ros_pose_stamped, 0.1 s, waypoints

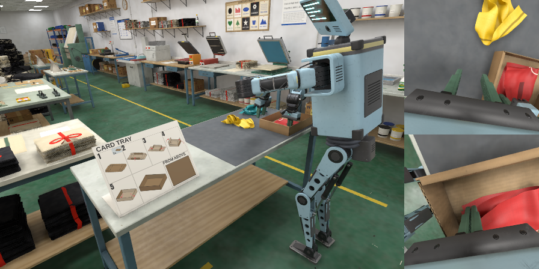R 292 -29 825, 4 0 -100, 100 0 4, 2. L 402 150 943, 20 -8 -98, -1 -100 8, 44. Base. Camera -527 1404 1474, 71 -58 -40, -65 -76 -5
right_pose: {position: {x: 0.2918, y: -0.0295, z: 0.8248}, orientation: {x: 0.707, y: 0.707, z: 0.014, w: 0.015}}
right_gripper: {position: 0.0017}
left_pose: {position: {x: 0.4018, y: 0.1497, z: 0.9433}, orientation: {x: 0.994, y: -0.002, z: 0.102, w: 0.041}}
left_gripper: {position: 0.0441}
base: {forward: 0.0000, left: 0.0000, turn_left: 0.000}

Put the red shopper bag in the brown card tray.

right_pose: {position: {x: 0.2919, y: -0.0294, z: 0.8252}, orientation: {x: 0.707, y: 0.707, z: 0.014, w: 0.016}}
right_gripper: {position: 0.0000}
left_pose: {position: {x: 0.4012, y: 0.1499, z: 0.9429}, orientation: {x: 0.994, y: -0.002, z: 0.102, w: 0.041}}
base: {forward: 0.0000, left: -0.0004, turn_left: 0.000}
